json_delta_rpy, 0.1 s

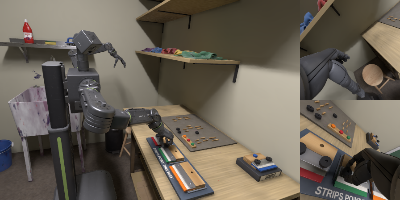R 433 -418 56, 0 0 -100, 95 -31 0, 10, tips 6 23 104, 18 53 106, 6 38 59, -8 35 52, -19 34 47. L 378 448 372, 0 0 -100, -100 0 0, 81, tips 13 10 103, 18 -89 104, 3 -90 105, -11 -90 102, -24 -88 86. Base. Camera 27 -1065 559, 39 87 -31, 92 -40 6

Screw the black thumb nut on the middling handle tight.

{"right": {"grip": 0.00}}
